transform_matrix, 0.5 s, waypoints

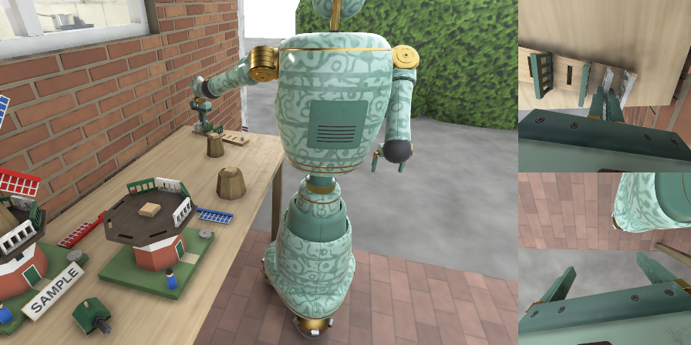R 134 -320 728, -1 0 -100, 0 100 0, 110. L 500 590 802, 1 0 -100, 50 87 0, 7. Base. Camera -1036 211 1402, 86 4 -51, 4 -100 -1
right matrix: -1.000 -0.002 -0.009 0.134 -0.002 1.000 0.004 -0.320 0.009 0.004 -1.000 0.728; gripper: 0.110
left matrix: -0.865 0.501 0.006 0.500 0.501 0.865 -0.005 0.590 -0.008 -0.001 -1.000 0.802; gripper: 0.007
base: 0.000 0.000 0.000

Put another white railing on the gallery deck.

right matrix: -1.000 -0.002 -0.009 0.133 -0.002 1.000 0.004 -0.320 0.009 0.004 -1.000 0.728
left matrix: -0.599 0.801 0.014 0.440 0.801 0.599 -0.010 0.582 -0.016 0.005 -1.000 0.937; gripper: 0.000
